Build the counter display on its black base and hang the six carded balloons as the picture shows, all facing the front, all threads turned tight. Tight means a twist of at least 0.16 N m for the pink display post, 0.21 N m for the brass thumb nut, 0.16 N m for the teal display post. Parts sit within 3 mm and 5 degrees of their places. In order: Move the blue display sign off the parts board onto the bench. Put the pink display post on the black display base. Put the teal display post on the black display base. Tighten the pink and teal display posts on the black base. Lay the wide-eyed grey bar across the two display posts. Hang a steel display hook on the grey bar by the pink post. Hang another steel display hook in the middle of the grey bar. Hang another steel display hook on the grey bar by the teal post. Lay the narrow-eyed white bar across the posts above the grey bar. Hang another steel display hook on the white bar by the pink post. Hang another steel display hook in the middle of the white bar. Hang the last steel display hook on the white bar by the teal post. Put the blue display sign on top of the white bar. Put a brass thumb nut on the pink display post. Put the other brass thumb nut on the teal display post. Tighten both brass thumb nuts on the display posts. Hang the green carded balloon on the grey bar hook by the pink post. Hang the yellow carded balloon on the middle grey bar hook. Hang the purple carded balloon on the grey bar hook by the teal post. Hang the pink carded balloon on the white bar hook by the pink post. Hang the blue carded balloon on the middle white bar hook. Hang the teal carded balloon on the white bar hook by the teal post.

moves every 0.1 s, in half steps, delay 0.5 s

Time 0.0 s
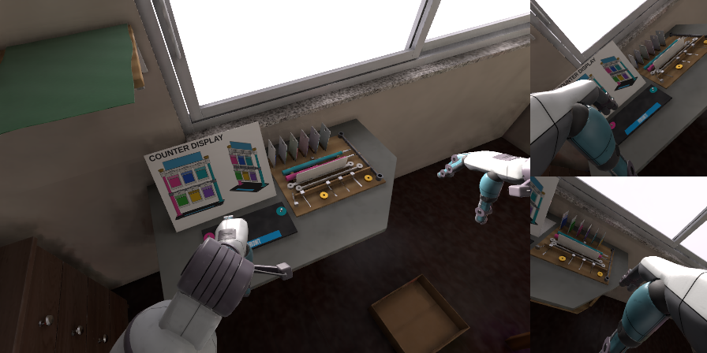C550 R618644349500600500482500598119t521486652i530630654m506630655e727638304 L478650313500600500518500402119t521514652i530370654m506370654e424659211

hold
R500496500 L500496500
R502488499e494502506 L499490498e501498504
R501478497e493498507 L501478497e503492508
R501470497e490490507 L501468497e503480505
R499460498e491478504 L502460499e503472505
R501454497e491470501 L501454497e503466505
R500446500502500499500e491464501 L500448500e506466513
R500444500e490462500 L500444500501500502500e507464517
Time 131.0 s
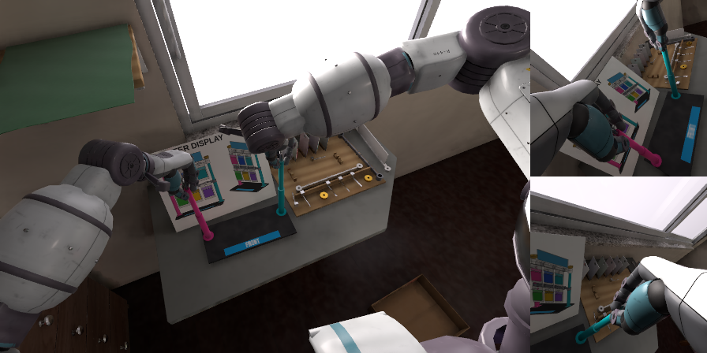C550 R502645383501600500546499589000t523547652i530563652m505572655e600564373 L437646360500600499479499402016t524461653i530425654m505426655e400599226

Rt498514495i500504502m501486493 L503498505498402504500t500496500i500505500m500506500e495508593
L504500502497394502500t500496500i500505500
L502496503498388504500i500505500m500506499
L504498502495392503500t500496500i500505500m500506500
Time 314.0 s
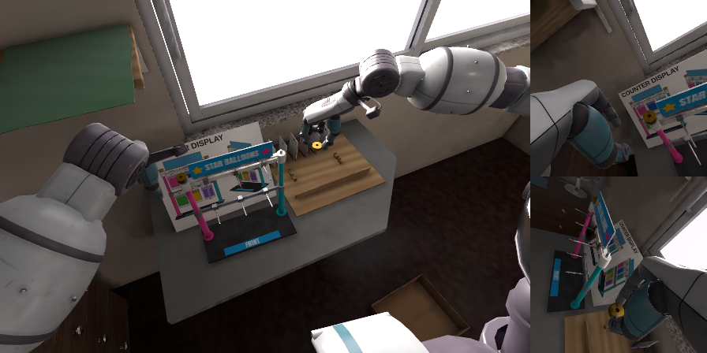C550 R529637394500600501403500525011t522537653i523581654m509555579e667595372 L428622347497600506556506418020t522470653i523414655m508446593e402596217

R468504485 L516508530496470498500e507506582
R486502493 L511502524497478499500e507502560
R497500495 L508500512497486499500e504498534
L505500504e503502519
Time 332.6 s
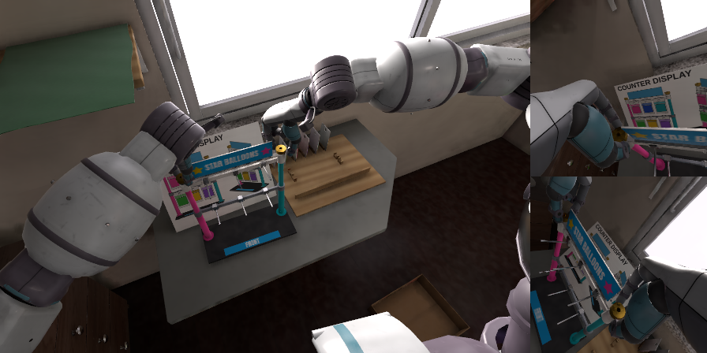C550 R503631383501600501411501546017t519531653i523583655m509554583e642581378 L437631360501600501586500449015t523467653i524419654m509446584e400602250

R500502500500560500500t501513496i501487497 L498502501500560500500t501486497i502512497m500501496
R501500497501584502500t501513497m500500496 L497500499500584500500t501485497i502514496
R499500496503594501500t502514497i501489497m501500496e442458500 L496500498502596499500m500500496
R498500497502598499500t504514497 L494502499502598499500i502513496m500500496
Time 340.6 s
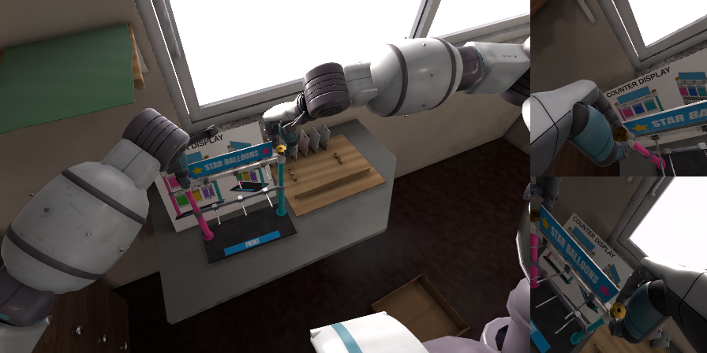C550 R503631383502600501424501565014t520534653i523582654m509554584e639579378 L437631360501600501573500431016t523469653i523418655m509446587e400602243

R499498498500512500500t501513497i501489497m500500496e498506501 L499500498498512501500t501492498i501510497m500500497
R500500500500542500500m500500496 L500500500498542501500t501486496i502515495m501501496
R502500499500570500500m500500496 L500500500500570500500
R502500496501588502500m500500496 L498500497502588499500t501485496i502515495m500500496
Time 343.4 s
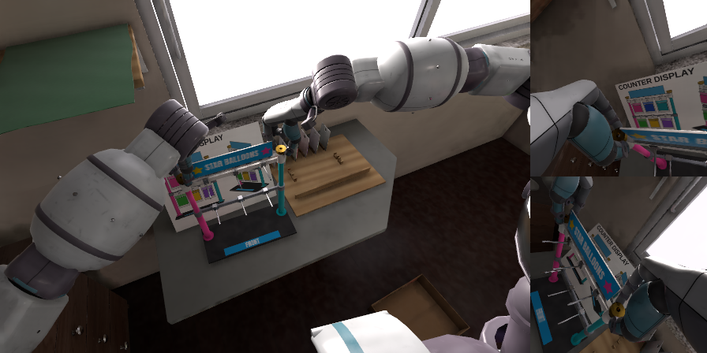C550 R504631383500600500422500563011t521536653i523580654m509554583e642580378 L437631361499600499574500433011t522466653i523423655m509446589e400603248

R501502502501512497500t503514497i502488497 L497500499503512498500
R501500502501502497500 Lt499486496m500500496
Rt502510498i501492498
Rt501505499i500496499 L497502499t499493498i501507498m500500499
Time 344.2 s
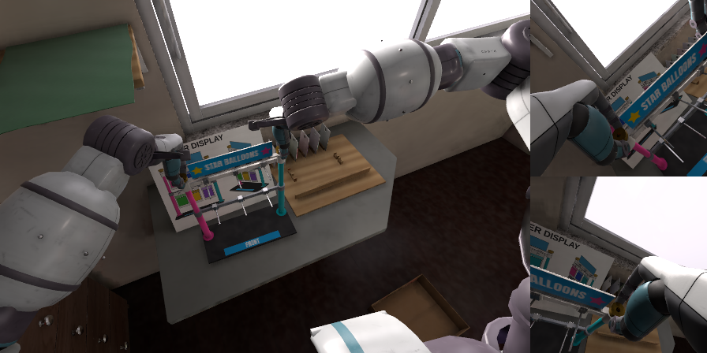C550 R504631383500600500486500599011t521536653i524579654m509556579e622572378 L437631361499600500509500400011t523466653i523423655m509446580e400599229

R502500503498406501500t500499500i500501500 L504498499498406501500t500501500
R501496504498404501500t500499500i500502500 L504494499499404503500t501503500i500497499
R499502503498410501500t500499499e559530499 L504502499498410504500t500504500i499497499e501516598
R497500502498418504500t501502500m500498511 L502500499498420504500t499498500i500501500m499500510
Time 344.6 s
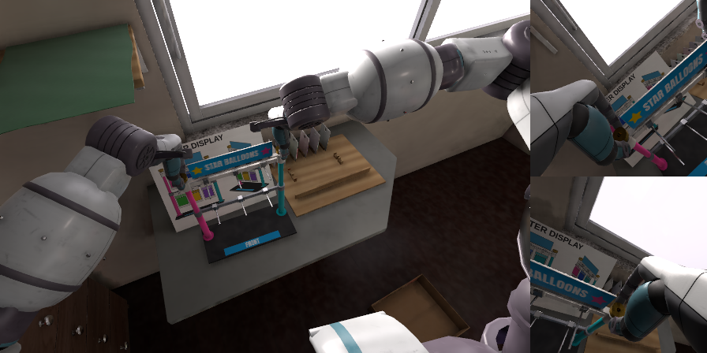C550 R503631383501600500470500595014t520535653i523581654m509556579e627572378 L437632361500600500525500403014t523468654i523421655m509446581e400600231

R497498499498446504500t501505500i500497500m499498514 L500498500498446504500t498494500i499498500m499500511
R500500500498476504500t501504500e510516500 L502500499497476502500i500498500
Rt500499500i500496500 Lt499494500
R499500498498502501500i500496500m500501502 L499500498498502501500t500497499i501505499
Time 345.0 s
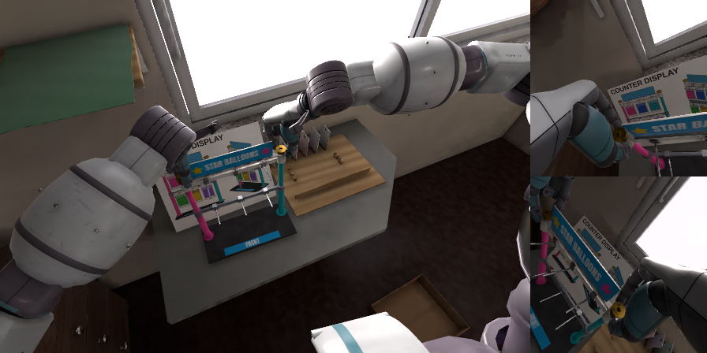C550 R503631383502600501418501558016t521533653i523583655m509556579e640578378 L438631361501600501579500438018t523470653i523418654m509446582e400602246

R500502500500528500500t500505499i500497499m500501500e491502501 L498502501500528500500t500492498i501511498m500500497
R500502500500558500500t501511498i501493498m500500497 L497502502500558500500t501487496i502516497m500500496
R501500497500580500500t501516496i502488496m500499496 L497500499500580500500i501513497
R499498496502592499500m500500496e442460500 L496500498502592499500t501486496m500500496
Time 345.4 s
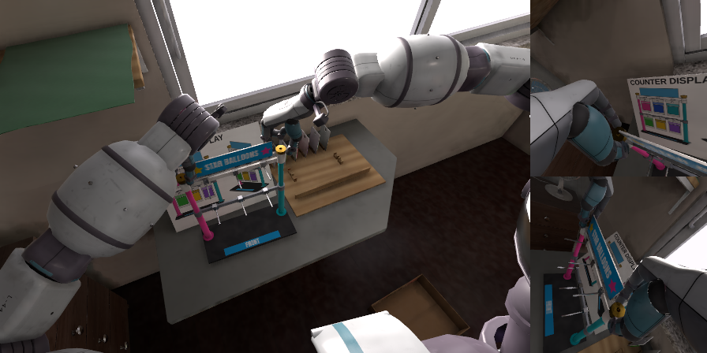C550 R503631383500600501407500536013t522534653i523581655m508554592e644581378 L438631360500600501591500459014t522466654i523416655m508446592e401603255

R499498498502596499500i501488497m500500496e424454498 L496502501502598499500i502511497m500500496
R499498498502594499500t503513497m500500496 L496502501503596498500
R500498500503582498500t502508498i501492498m500500498e420466496 L497500502503582498500t499491498i501507498
R498498501503548498500t501502499i501498499m500500501 L497500502502548496500t499498500i500502500m500500501
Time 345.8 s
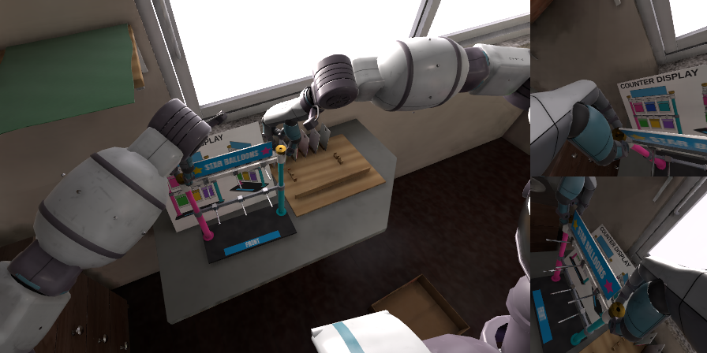C550 R504631383500600499424500565010t521536653i524579654m508554590e640579378 L438631361499600499572500431011t522465653i523421654m508446589e400602245

R498498501502508496500t500499500i501500500m500500503 L497500502502506496500t499500500i499500500m500500502
R499498503501460497500i500501500 L498500501501460497500t499500500i499499500
R499498503499426498500t501500500i500501500e567522503 L502500499500426500500t499500500i500499500
R501500502500410500500i499501500 L504500499500410500500t500500499i500499500
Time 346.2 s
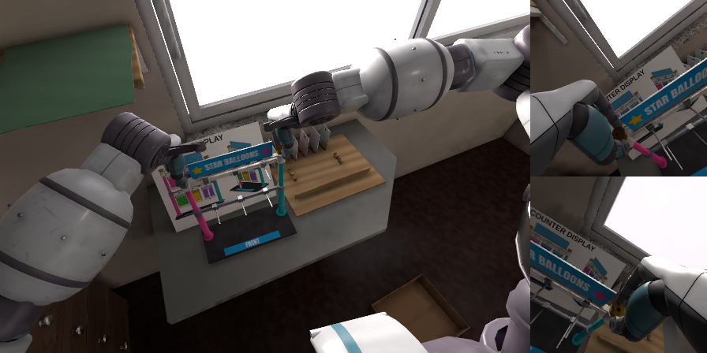C550 R504631383499600499478500598010t520537653i523579654m508554586e626572378 L437632361498600499516500401011t524465653i524421654m508446585e400600231

R501500502499406503500t500500499i500501500e578534501 L503500501501406502500t501501499i500499499e499508580
R499502503498410501500e564522498 L503502501499410503500
R497500502498416501500t499500500e547518498 L503498501498416504500i500499500
R497500502498434504500t501502501i500498500m500500504 L502498499497434502500t498498501i500501501m500500506
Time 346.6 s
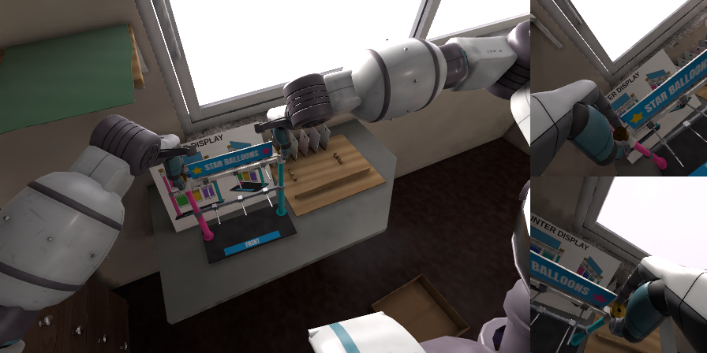C550 R503631383501600500460500592013t520534653i524581655m508554588e629573378 L437632361500600500535500406014t522467653i523419655m508446587e400600232

R498500501498464504500t501503501i500496500 L500498500497464502500t498497501
Rt501499500 L500498500i500503501
Ri500496500 Lt499501500i500505500
R499502498498516501500t500506499i500497499e496504501 L499502498500516500500t500496499i500503499
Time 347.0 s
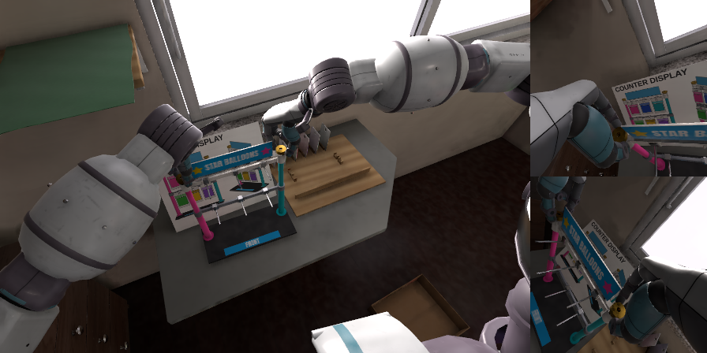C550 R503631383502600501414501551014t521534652i524582655m508554589e641577377 L437631361501600501584500445015t523468652i523418654m508446587e400602249

R502502499500546500500t501513498i501492498m500500497 L500502500500546500500t501490498i501507498m500500498
R502500499500572500500t502518496i502488496m500499496 L499502498500572500500t501485496i502511496m500501496
R501500497500588500500t502515496 L498502497500588500500t501484496i502512496
R499500498502596499500t502515496i501487496m500500496 L494502499502596499500i502513496m500500496
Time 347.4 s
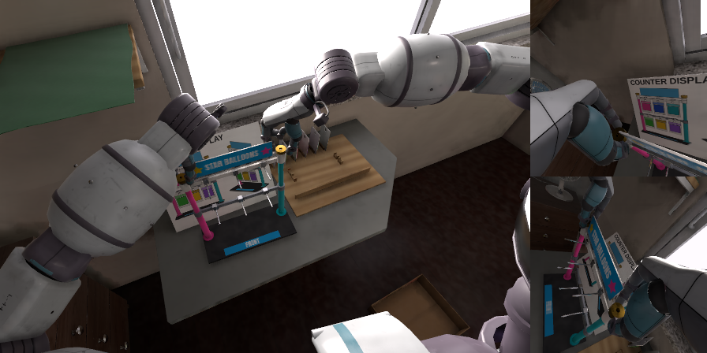C550 R503631383500600501407500536014t521532653i524580655m508554592e643580378 L437631361500600500591500459014t521467654i523419656m508446593e401603255

R499500498502596499500t503514497m500500496e417460498 L496500501502596496500m500500496
R500500500503590498500t502511497i501488497 L494500502502592496500t499488497i501511497
R500500500503562498500t501505499i501495499m500499501 L495500503503562498500t499495499i500504499m500501500
R498500501502526496500t501500500i501500500m500500503 Lt499500500i500499500m500500502
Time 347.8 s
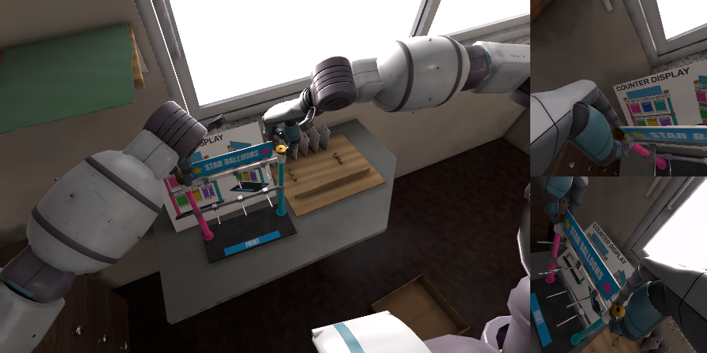C550 R504631383500600499431500573010t520536653i524579655m508553589e639577378 L438631361499600499565500424010t523464653i523421654m509446589e400601242

R499500503501478497500t501500500i501501500e516496499 L498500501502476499500t499500500m500500503
R499500503501438497500t501500500i500501500 L500500500501438497500t499500500i500498500
R501500502500414500500t501500500i500501500e580524501 L503500501502414499500
R499500503498406501500t500498500i500502500 L503498501501406502500t501501500i500499500e498510576
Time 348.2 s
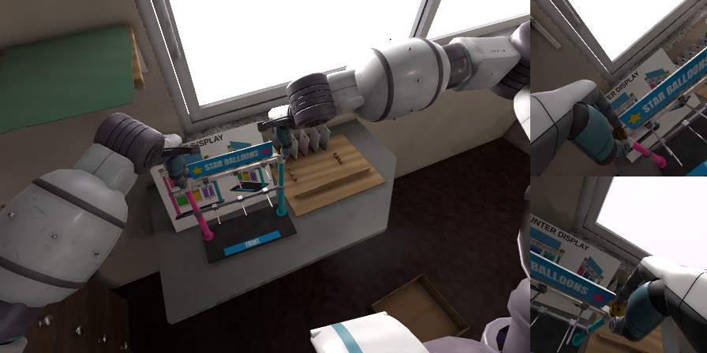C550 R504631383499600500483500599010t519536653i523579655m509553586e624571378 L437632361499600499512499401011t524465653i523422654m509447586e400599230

R499500503498408501500t499499499e570532501 L503498501499408503500t501500499i500499500
R499500503499412503500t499499499i499501499e557526498 L503498501499414503500t501500499
R499500503498422504500t501503500i499499500m500501505 L502500499498424501500t498497500m500499504
R498500501498452504500t501504500i499496500 L502500499497452502500t498496500i500503500
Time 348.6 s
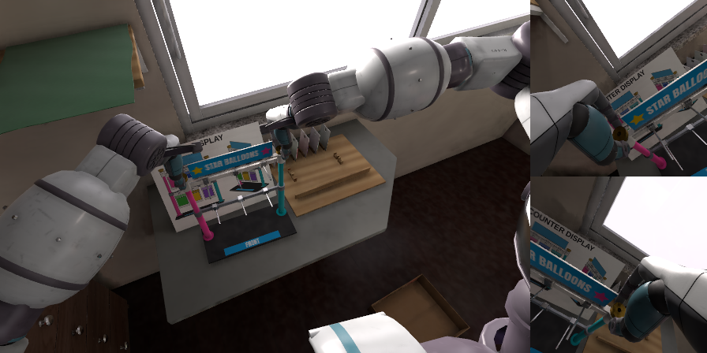C550 R503631383501600500452500588013t521534653i524582655m509554588e632573378 L437632361501600500544500410014t522467654i523419654m509447589e400600234

R498500501i500497501 L500500500497480502500t499501500
Rt500499500i500496500
R499500498500506500500t500501500i500499500 L499500498498506501500t501495499
R500502500500532500500t501506499i501494498m500500498 L500500500498534501500t501489498i501507498m500500496
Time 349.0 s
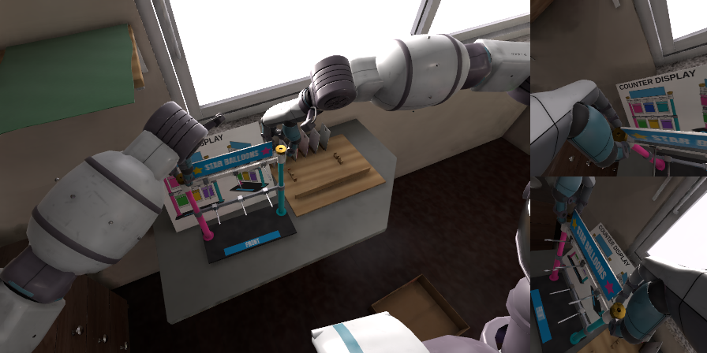C550 R503631383501600501410501544015t520533653i523583654m509554589e643578377 L437631361501600502587500451015t523467653i523418654m509446590e400602251

R502502499500562500500t502513497i502490497m500499496e477482501 L498502501500562500500t501491499i501505499
R501500497500582500500t502515496i502487496 L497500499502582499500t500494499m500500496
R499498496502590499500m500500496 L496500498502592499500t500492499i501505499m500500496
R499498498502594499500m500500496e421456498 L496502501502594499500t500491498i501508498m500500496
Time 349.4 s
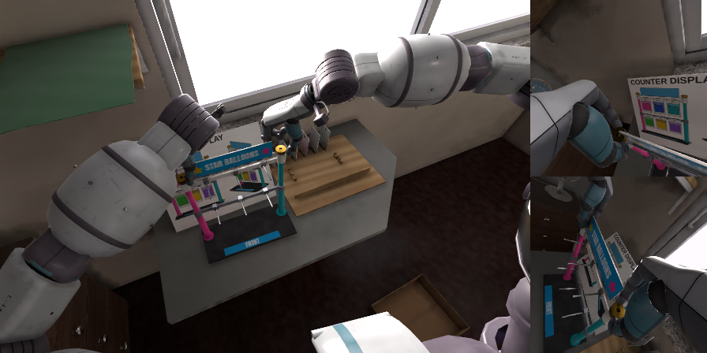C550 R503631383500600501408500538014t521533653i523580655m509555593e644580377 L437631361500600500591500458014t521467653i523420655m509446593e401603255

R500498500502592499500m500500496 L497502502502592496500t500489497i501509497m500500496
R500498500502578499500m500500496e422466495 L497500502502578496500t499487497i501511497m500500496
R500498500503546498500m500500496 L497500502503544498500m500500496
R498498501 L497500502503516498500m500500496
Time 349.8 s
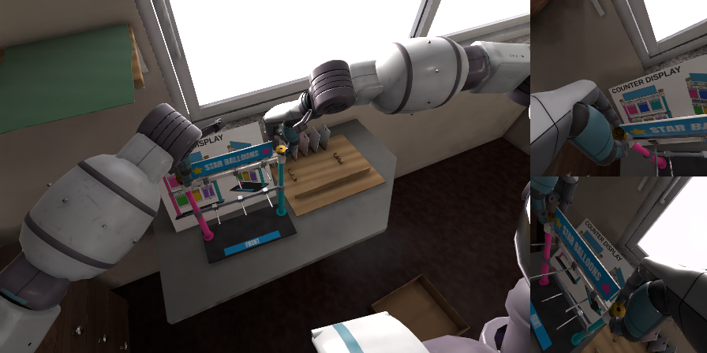C550 R504631383500600499438500579010t521536653i524579654m509554589e637576378 L438631361499600499557500418011t522465653i524420655m509445588e400602240

R498498501501502497500m500500496 Lt498487496m500500497
Lm500499497
hold
Rm500501498
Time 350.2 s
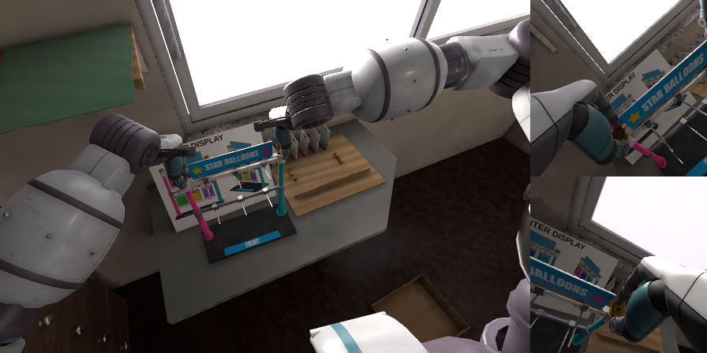C550 R504632383499600500485500599010t520536653i523579654m509554584e624570377 L437632361499600499510499400011t523465653i524422654m509445583e400599230

hold
hold
hold
R498498501t502508498i501492498 L496500501t499492498i501506498
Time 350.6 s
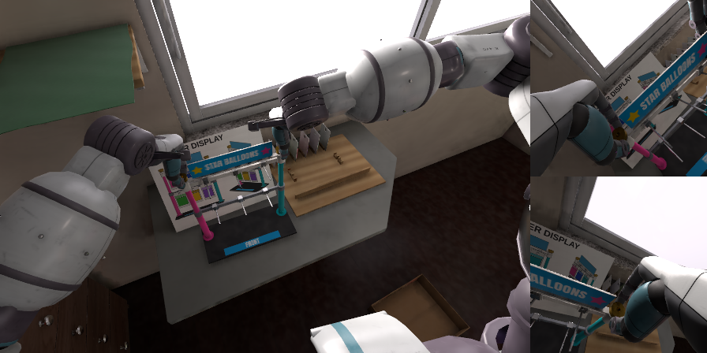C550 R504632383500600500486500599010t520536653i523579654m509554580e622570377 L437632361499600500508500400011t523465653i523422654m509444579e400599229

R498498501500494500500t500501500i500499500 L496500501500492500500t500499500i500501500
R498498501500464500500t500499500i500501500 L496500501500462500500t500501500i500499500
R498498501500430500500e564520502 L497500499500430500500
R499500503498412501500i500501500 L502500499500412500500t499500500i500499500
R501500504498406501500t500500499e582538503 L504500499499406503500t500500499i500499500e497512577
R499502503498410501500t500500499i500501500e568530500 L503500501499410503500t501501500
R497500502498414504500e554520497 L503498501499414503500
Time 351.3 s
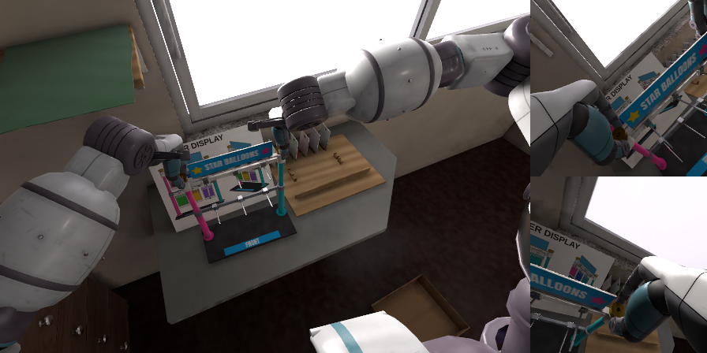C550 R504631383500600501482500598013t520535653i523579655m509555579e625570377 L437632361500600500513500401013t523466653i523421654m509444578e400599230

R496500501497428502500t501501501i500498500m500499514 L502500499498428501500t499498500i500501500m500501515
R498500501497458502500t501498501i500496500 L502500499497458502500t499495500i500503500
Ri500495500
Ri501495500 Lt500498500i500502500m500500503
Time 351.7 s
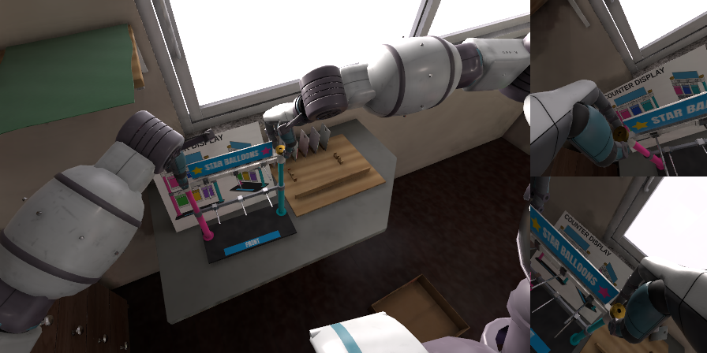C550 R503631383502600501429500570015t521533652i523581655m509555579e639576377 L437632360501600501567500426015t522467653i523419654m509444578e400601243

R501500497500510500500t500505499i500497499e501510502 L499500498498510501500t501493498i501507498m500500497
R502502499500540500500t500509499i501494498m500500497 L498500501500540500500t502487497i502512497m500501496
R502502499500568500500t500511498i501492497m500499496 L498502501500568500500i502512496m500501496
R501500497500584500500t501510498i501490497 L496500498500584500500t501486497i502512497m500500496
